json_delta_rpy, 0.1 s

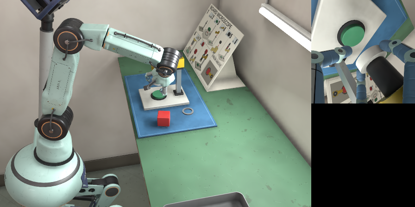R 427 67 99, 2 64 -77, -1 77 64, 54, tips 0 -30 144, 38 18 147, -30 12 145. Base. Camera 160 -1113 852, 16 80 -58, 97 -22 -3

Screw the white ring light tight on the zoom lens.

{"arm": {"position": {"x": 0.4, "y": 0.4, "z": 0.1}, "rotation": {"roll": 0.3, "pitch": -0.3, "yaw": 2.2}, "grip": 0.27}}
